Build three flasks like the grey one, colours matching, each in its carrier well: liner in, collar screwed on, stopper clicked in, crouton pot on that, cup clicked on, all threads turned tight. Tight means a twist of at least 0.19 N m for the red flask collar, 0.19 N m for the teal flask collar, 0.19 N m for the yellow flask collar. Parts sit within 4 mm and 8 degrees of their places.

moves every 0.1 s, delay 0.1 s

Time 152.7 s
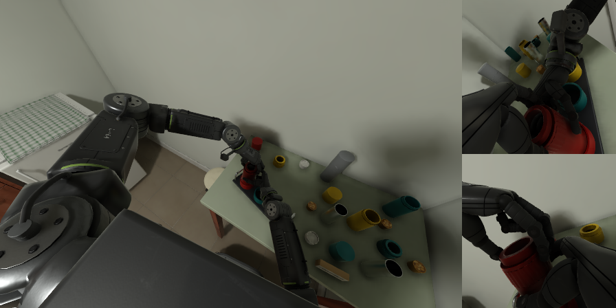C552 R520647338424534555558500581055t516506605i519574605m505574605r491536547l481535542e545628221 L520637338500600500404500529049t498491602i523431605m508428605r491464547l482465543e434562330 E523552

Rt499490499i501509500m500511500r500500503l501498502 Lt514464492
R501499498t498489500i501513500m500514500r500499504l500499503e507501501 Lt515463492m497520495
R508496493t498493500i501509500m500508500r501497504l501498505e514501496
R516493488t498498500i500501500m500501500r500498505 Lt513462491i495518497
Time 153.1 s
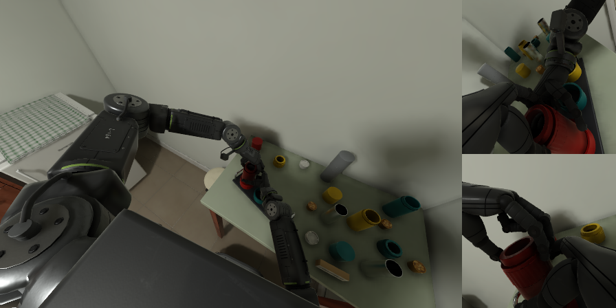C552 R520647338423534554558500582075t515497604i519584605m505585605r491536549l482534544e546628221 L520637338500600500404500529050t503492603i523431605m508428605r491464547l482465543e434562330 E523552

R525489482i500496501m500496500r500499504l500500503
R530487478i500497500l500500501 Lt510461490
R530486478r500500502l500500501
R526487481
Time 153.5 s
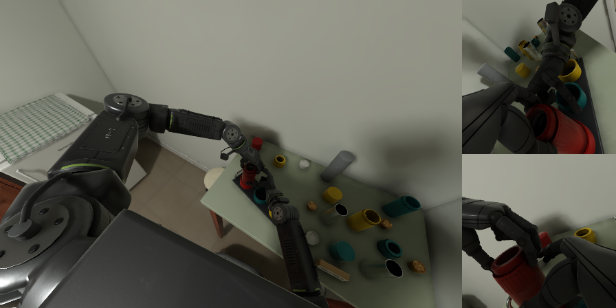C552 R526644334423535554558500582077t513495604i520584606m505584605r491534554l482533549e552628217 L520637338500600500404500529051t510493604i521430605m506429605r491464547l482465543e434562330 E523552

R518491486l501500501
hold
hold
hold
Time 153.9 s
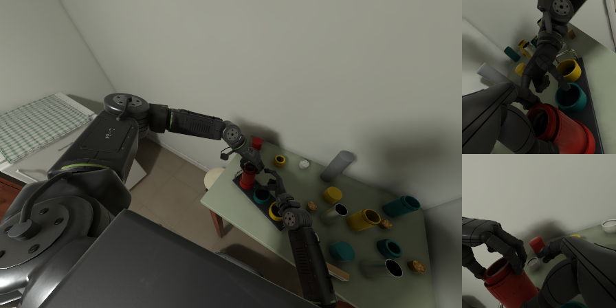C552 R532641330423534554558500582076t513495604i520584605m505584605r492534556l482533549e557628212 L520637339500600500404500529051t512494605i520430605m506430605r491464547l482465543e434562330 E523552

hold
hold
R502500497
R508503489497499501500e502500493
R518506473494496502500e501499480
